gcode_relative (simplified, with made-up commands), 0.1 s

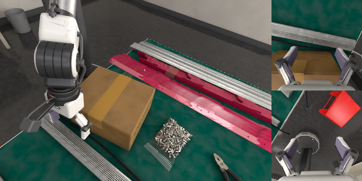R 680 -248 998, 0 0 -100, 0 -100 0, 96. L 755 132 853, 17 -12 -98, -57 -82 0, 96. Camera 970 254 1262, -62 17 -76, 17 98 9

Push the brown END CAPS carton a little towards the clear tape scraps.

T2 G91 G1 X-0.7 Y0.4 Z0.5
